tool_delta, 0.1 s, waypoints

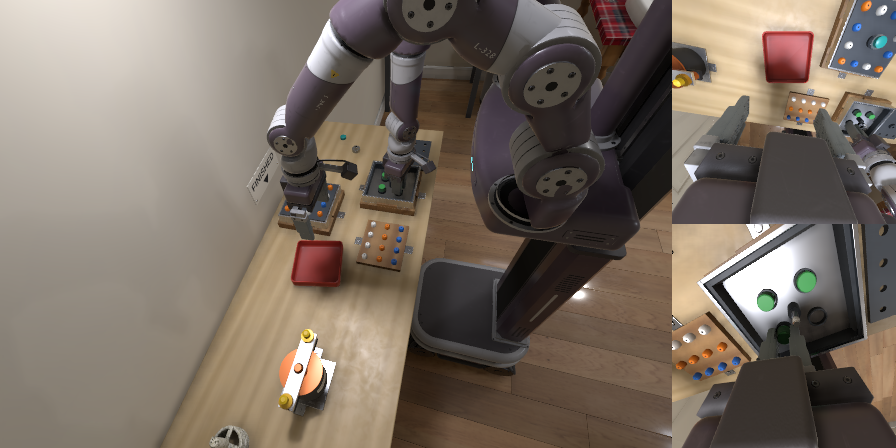R 95 744 662, -1 100 0, 53 0 85, 19. L -114 555 434, 0 100 0, 28 0 96, 94. Base. Camera 800, -10 80 59, 99 12 0

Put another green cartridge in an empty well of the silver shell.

R499500505500500500481 L500500500 B500500500
